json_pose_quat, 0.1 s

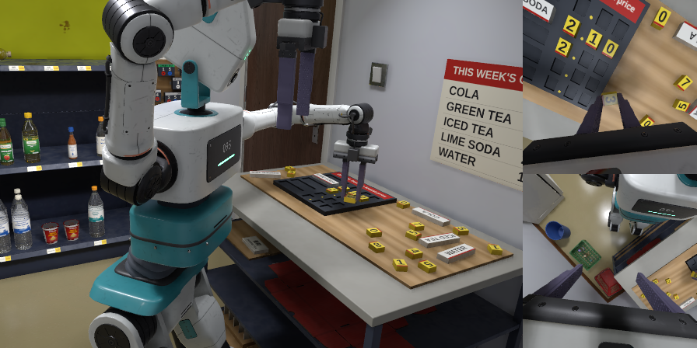R 340 -153 424, 0 0 -100, 0 100 0, 128. L 404 427 78, 0 0 -100, 100 -10 0, 35. Base. Camera 536 -972 584, -28 91 -31, 95 31 5
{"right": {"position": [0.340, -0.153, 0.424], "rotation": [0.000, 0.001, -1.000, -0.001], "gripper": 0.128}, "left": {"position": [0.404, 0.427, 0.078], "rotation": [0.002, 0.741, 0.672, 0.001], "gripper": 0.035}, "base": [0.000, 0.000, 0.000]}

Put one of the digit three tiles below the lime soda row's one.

{"left": {"position": [0.390, 0.467, 0.078], "rotation": [0.001, 0.613, 0.790, 0.001], "gripper": 0.000}}
